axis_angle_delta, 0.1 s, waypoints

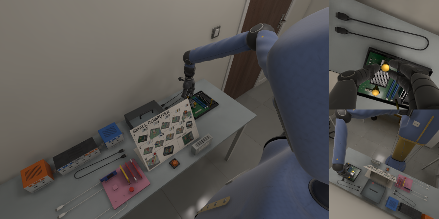R 818 -595 79, 0 -1 -100, 21 -98 1, 23, tips 0 -23 177, 15 22 178, -15 22 178. Base. Camera 135 196 1065, 52 -42 -74, -65 -76 -3

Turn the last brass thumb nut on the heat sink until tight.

position: 0.0 0.1 -0.1; rotation: 0.03 -0.34 -0.94 0.7; gripper: 1.9; thumb: 0.0 0.3 0.0; index: 0.0 -0.3 0.0; middle: 0.0 -0.3 0.0
base: 0.0 0.0 0.0
